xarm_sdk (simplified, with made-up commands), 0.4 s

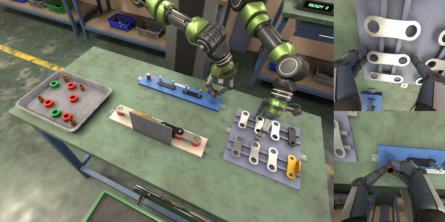R 332 162 913, 0 0 -100, -9 -100 0, 8, tips 0 -13 145, 12 12 147, -12 11 146. L 428 344 861, -2 0 -100, 97 -23 -2, 98, tips 0 58 146, 12 -57 146, -12 -57 147. Base. Camera 884 43 1439, -62 -9 -78, -18 98 2
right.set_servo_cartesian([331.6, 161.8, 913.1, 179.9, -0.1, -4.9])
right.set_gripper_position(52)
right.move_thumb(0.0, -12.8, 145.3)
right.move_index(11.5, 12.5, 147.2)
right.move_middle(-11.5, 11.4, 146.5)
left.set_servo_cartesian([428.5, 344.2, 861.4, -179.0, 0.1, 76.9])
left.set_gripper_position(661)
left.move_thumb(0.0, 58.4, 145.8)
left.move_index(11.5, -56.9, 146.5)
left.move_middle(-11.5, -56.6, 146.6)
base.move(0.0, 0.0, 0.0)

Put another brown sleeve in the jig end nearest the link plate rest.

right.set_servo_cartesian([331.2, 161.4, 887.8, 179.9, -0.1, -4.9])
right.set_gripper_position(0)
right.move_thumb(0.0, -6.5, 143.1)
right.move_index(11.5, 5.1, 144.7)
right.move_middle(-11.5, 7.0, 145.0)
left.set_servo_cartesian([428.4, 344.2, 861.0, -178.9, 0.1, 76.9])
left.move_thumb(0.0, 58.5, 145.9)
left.move_index(11.5, -57.2, 146.4)
left.move_middle(-11.5, -57.0, 146.6)
base.move(-0.1, -0.1, 0.0)
